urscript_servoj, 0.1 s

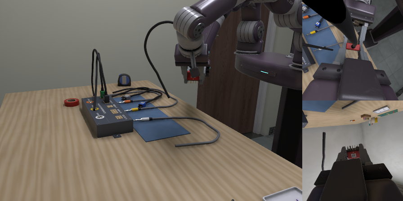R joints -26 13 74 62 134 53 23, 495 161 166, 46 86 -22, -88 47 1, 39. L joints 14 59 -7 67 -150 -93 42, 507 183 188, -34 -60 -72, -89 46 3, 39. Torso joints 679. Camera 839 950 366, -23 -92 -31, -97 24 1
servoj([-0.4460, 0.2190, 1.2873, 1.0881, 2.3392, 0.9299, 0.4014]) # right
rq_move(148) # right
servoj([0.2389, 1.0274, -0.1233, 1.1730, -2.6162, -1.6309, 0.7398]) # left
rq_move(148) # left
set_torso([0.679])

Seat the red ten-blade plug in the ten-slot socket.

servoj([-0.4460, 0.2191, 1.2932, 1.0871, 2.3456, 0.9401, 0.3942]) # right
rq_move(118) # right
servoj([0.2394, 1.0281, -0.1236, 1.1718, -2.6158, -1.6314, 0.7404]) # left
rq_move(175) # left
